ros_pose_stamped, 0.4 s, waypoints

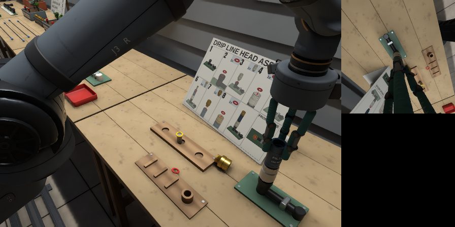R 498 -410 178, 0 1 -100, -100 4 0, 34. Base. Camera 45 -420 557, 67 46 -59, 55 -83 -2
pose: {position: {x: 0.4983, y: -0.4105, z: 0.1778}, orientation: {x: -0.692, y: 0.722, z: 0.000, w: 0.004}}
gripper: {position: 0.0343}
base: {forward: 0.0000, left: 0.0000, turn_left: 0.000}

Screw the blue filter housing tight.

pose: {position: {x: 0.4975, y: -0.4099, z: 0.1768}, orientation: {x: -0.321, y: 0.947, z: 0.003, w: 0.002}}
gripper: {position: 0.0297}
base: {forward: 0.0000, left: 0.0002, turn_left: 0.000}
